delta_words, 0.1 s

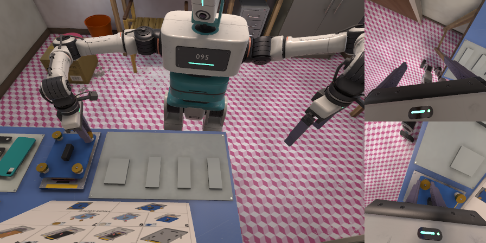R -356 672 426, 0 100 1, 25 0 -97, 32. L 415 526 357, 0 100 0, -87 0 -49, 128. Base. Camera 743, 2 80 60, 100 -3 0

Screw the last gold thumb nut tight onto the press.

R right 1 cw 27 close 3 L right 0 B500500500
